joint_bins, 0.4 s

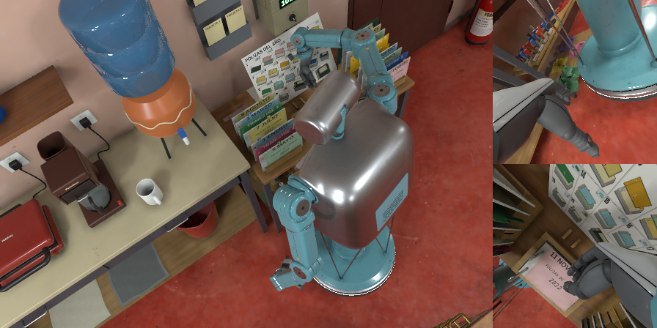R joints 90 49 -91 68 102 -97 31, 463 -334 860, -83 23 -50, 50 -6 -86, 11, tips 16 32 124, 22 60 126, 4 58 126. L joints -16 14 9 51 83 -40 -129, 104 322 407, -8 12 -99, -57 81 14, 96, tips 15 12 123, 21 -106 124, 4 -106 125. Torso joints 244. Base. Camera -299 568 2327, 43 -25 -87, -72 -67 -17

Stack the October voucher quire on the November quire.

154 174 141 214 102 135 169 38 128 128 128 128 128 128 128 128 128 128 128 128 129 128 128 128 255 128 128 128 128 128 128 128 128 128 128 128 128 128
